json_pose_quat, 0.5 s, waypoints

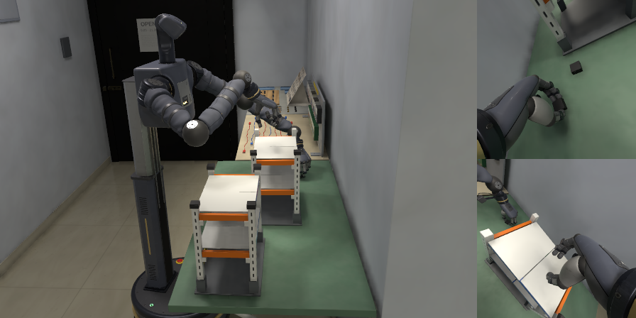R 512 -104 394, -1 1 -100, 87 50 0, 40, tips 15 19 124, 23 74 125, 6 75 125, -10 40 66, -21 39 60. L 607 262 17, 0 0 -100, -52 86 1, 23, tips 15 -28 124, 24 -66 125, 6 -66 125, -10 -40 65, -22 -39 58. Base. Camera 843 -1792 903, -24 90 -36, 97 25 -4
{"right": {"position": [0.512, -0.104, 0.394], "rotation": [0.006, -0.500, -0.866, -0.002], "gripper": 0.040, "thumb": [0.015, 0.019, 0.124], "index": [0.023, 0.074, 0.125], "middle": [0.006, 0.075, 0.125], "ring": [-0.010, 0.040, 0.066], "little": [-0.021, 0.039, 0.060]}, "left": {"position": [0.607, 0.262, 0.017], "rotation": [0.001, 0.269, -0.963, -0.002], "gripper": 0.023, "thumb": [0.015, -0.028, 0.124], "index": [0.024, -0.066, 0.125], "middle": [0.006, -0.066, 0.125], "ring": [-0.010, -0.040, 0.065], "little": [-0.022, -0.039, 0.058]}, "base": [0.000, 0.000, 0.000]}

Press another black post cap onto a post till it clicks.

{"right": {"middle": [0.007, 0.074, 0.125]}, "left": {"gripper": 0.007, "thumb": [0.017, -0.048, 0.118], "index": [0.023, -0.055, 0.122], "middle": [0.006, -0.057, 0.122], "ring": [-0.010, -0.040, 0.059], "little": [-0.020, -0.039, 0.054]}}
